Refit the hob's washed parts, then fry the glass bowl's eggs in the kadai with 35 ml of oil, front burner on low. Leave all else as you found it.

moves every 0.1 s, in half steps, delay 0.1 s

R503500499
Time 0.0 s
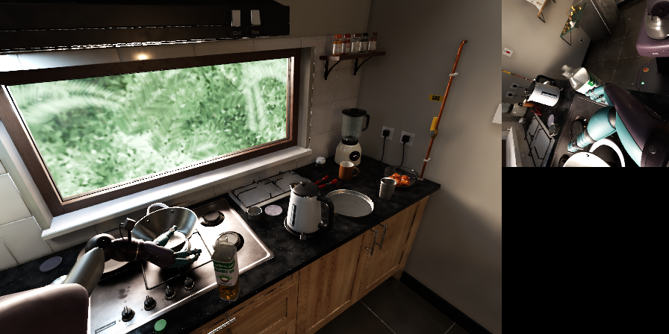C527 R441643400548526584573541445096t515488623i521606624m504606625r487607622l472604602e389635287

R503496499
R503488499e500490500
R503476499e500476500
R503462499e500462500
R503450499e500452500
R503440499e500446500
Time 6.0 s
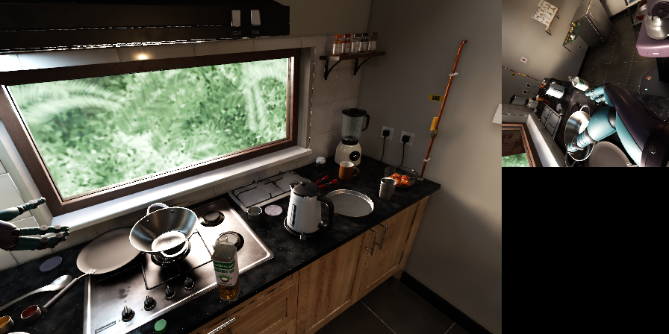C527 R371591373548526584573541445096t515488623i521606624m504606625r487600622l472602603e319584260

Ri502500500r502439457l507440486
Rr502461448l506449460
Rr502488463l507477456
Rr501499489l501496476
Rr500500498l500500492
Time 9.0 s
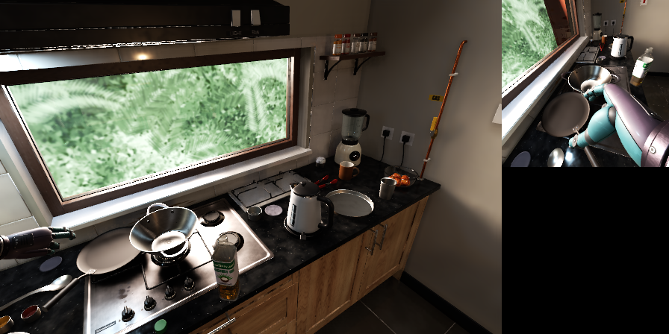C527 R341628390470577556586497551090t515494624i523600625m506599625r490540566l479539559e333558263

R465538525489460477500
R465540525489460477500
R463540524489460477500
R461540525489460477500
R461540525489458477500
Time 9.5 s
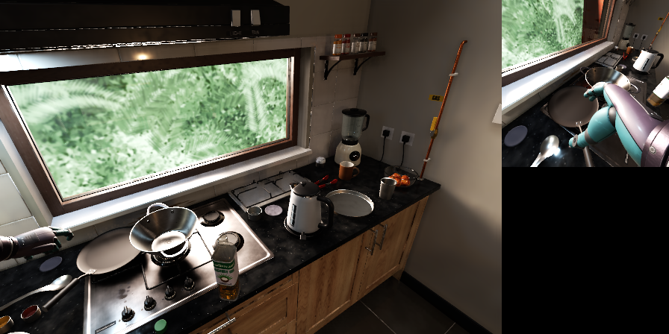C527 R333638394470586540566488574090t515494624i523600625m506599625r490540566l479539559e335555274

R461540525489458477500
R461542525491458478500
R461542525491460478500
R458542526492458480500
R457540528492458480500
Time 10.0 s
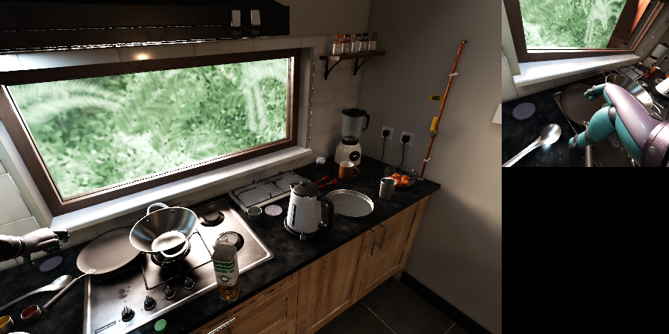C527 R324647399476594526538485591090t515494624i523600625m506599625r490540566l479539559e337554288

R457540528492458480500
R455542527493458479500
R453544526494458481500
R453544526494456481500
R452544528496456482500
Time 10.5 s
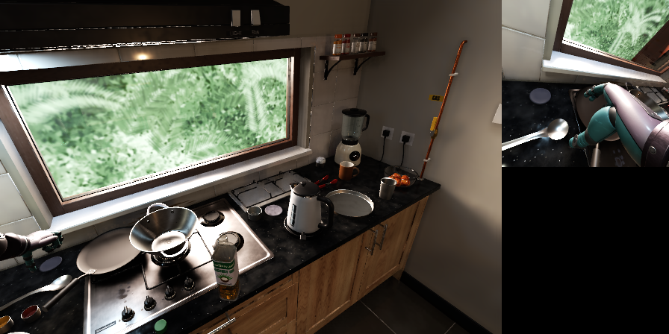C527 R313657404484598514505487599090t515494624i523600625m506599625r490540566l479539559e342555304

R452544529496456482500
R450546528495456484500
R447548529494454486500
R446548531496454487500
R444548532496454489500
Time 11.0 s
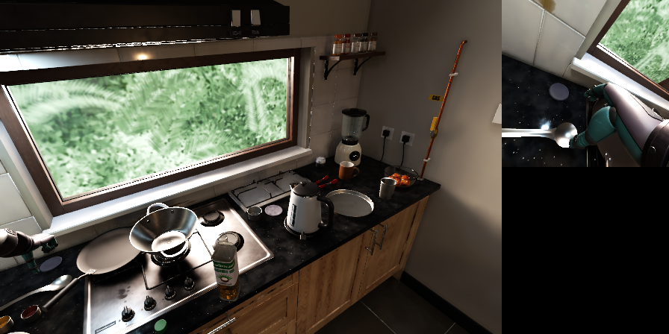C527 R302668410494600506471492595090t515494624i523600625m506599625r490540566l479539559e349560322

R441550533497454492500
R441552533496456494500
R449546530497462496500
R459536524497470496500
R475520514498480499500
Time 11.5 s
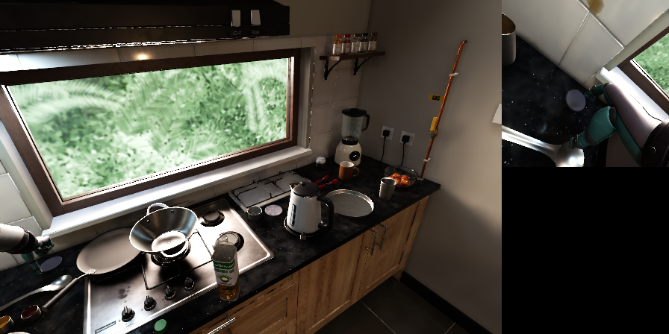C527 R290678417498600503443497582090t515494624i523600625m506599625r490540566l479539559e357574341

hold
hold
hold
hold
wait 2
R504498497
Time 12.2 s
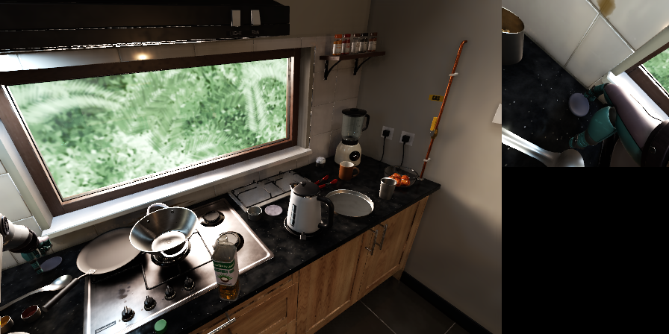C527 R288679417498600502440497580090t515494624i523600625m506599625r490540566l479539559e359577344

hold
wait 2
R499512511
R494524526e500546522
R486540540e498572530
R482544549502502501500e495586531
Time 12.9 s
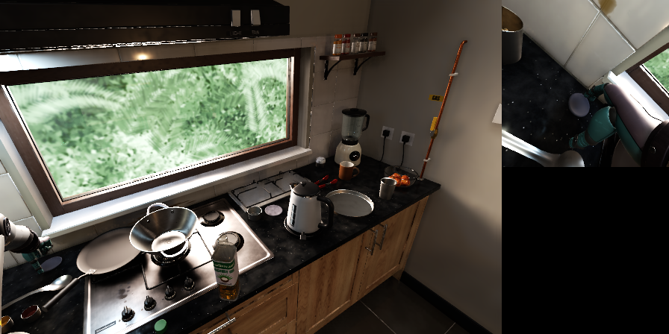C527 R288682420498600502439497580090t515494624i523600625m506599625r490540566l479539559e359583346

R481542546e492588525
R484534541e489580517
R485526535
R486522529
R492522521
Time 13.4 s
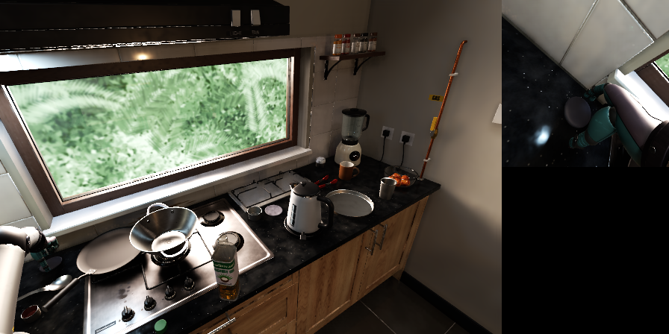C527 R283690429498600503440497580090t515494624i523600625m506599625r490540566l479539559e357599350

R496522512
R501524503
R500522500
R503518499
hold
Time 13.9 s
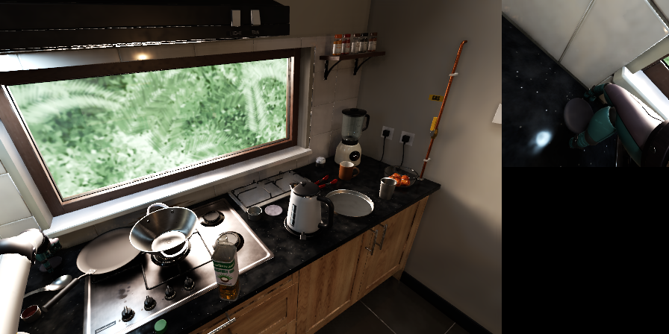C527 R282695431498600503440497580090t515494624i523600625m506599625r490540566l479539559e356606350

hold
hold
Rt500513500i500488500m501488500
hold
Rt500514501i500489500m500488500
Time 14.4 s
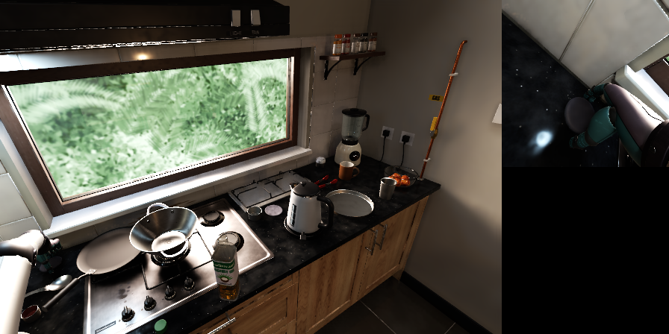C527 R282696431498600503440497580076t515499624i523590625m507590625r490540566l479539559e356606350

Rt500501500i500505500m500499500
Rt500510501i500497500m500497500
Rt500519500i500492500m500494499r500500497l500500497
Rt501526500i499488500m500490499
Ri499491500r500500497l501500497
R500500500i499490500m500490499r500500497l501501498
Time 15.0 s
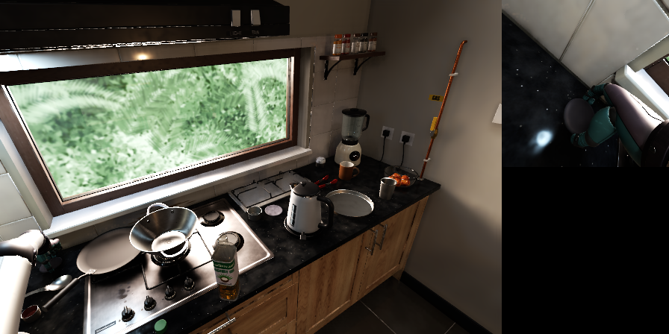C527 R282696431499600502440497580073t515501624i524589625m506588625r490540563l479539557e356606350

Rt501525499l501501498
R501494498r500500497l500500498
R504484497l500500498
R507472490r500501497l500500498
R511458479
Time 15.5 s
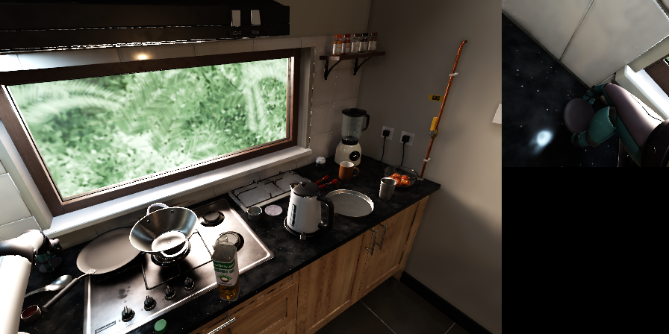C527 R282695431499600503440497580072t515502624i524590625m506588625r491540559l479540553e356604350

R520448461i499489500l500501498
R528442445r499501499
R532434433500498500500
R528424431498496499500
R516410434498492499500r500501499l500501500
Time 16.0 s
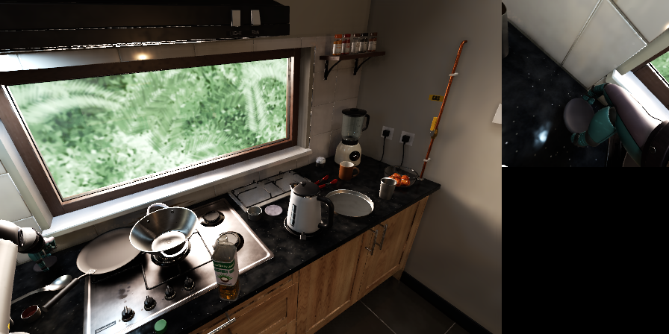C527 R286684422498600503440496580072t515502624i524590625m506588625r490542557l478541551e359581346

R505396437496488498500
R494386441496486498500
R490382444496484498500
R490394450496486498500
R491412460496488498500
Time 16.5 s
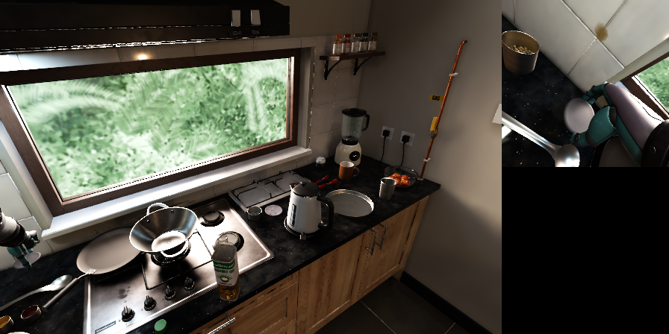C527 R287662409499600502433498574072t515502624i524590625m506588625r490543556l478542551e366563338

R496440473498492499500
R500466487498494499500
R501486494
hold
hold
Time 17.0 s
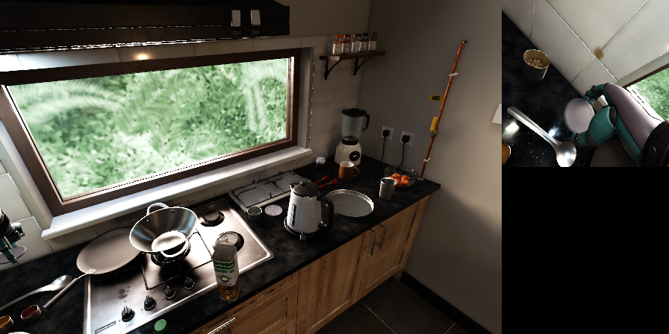C527 R286652405500600501429499571072t515502624i524590625m506588625r490543556l478542551e369560337

hold
B500499500
B500495500
B500489500
B500483500
B500477500
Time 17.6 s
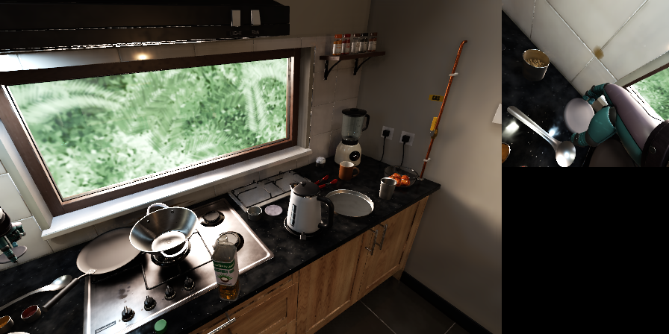C527 R288652406500600500429500571072t515502624i524590625m506588625r490543556l478542551e372560339

B500472500
B500466500
Rt502524499i498489500 B500461500
B501456501
B501451501
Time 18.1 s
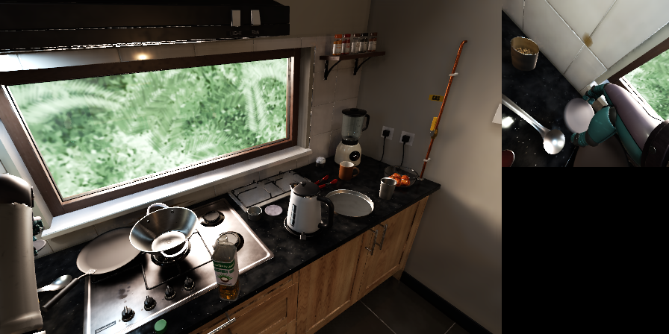C527 R302652414500600500429499571072t515502624i523590625m506588625r490543556l478542551e388560347

B500446500
B500442500
B500439500
B500435501
B500432500
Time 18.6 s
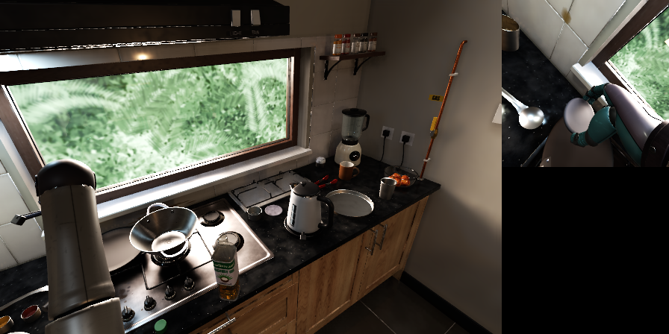C527 R327652428500600500429499571072t516502624i523590625m506588625r490543556l478542551e414560362

B501429501
B501426500
B500424501
B500423500
B500422501
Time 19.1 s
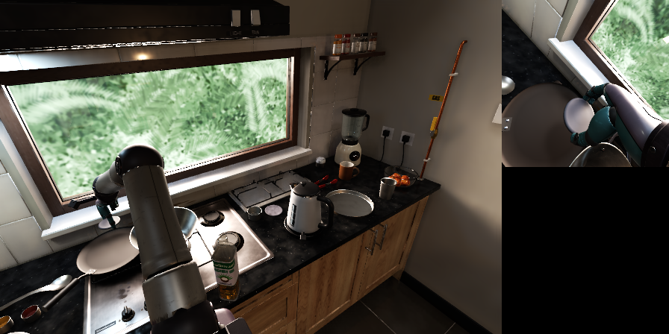C527 R359652446500600500429500570072t516502624i523590625m506588625r490543556l478542551e447560381

B500421500
B500421501
B501421500
B501421501
Rt500524499 B501422500
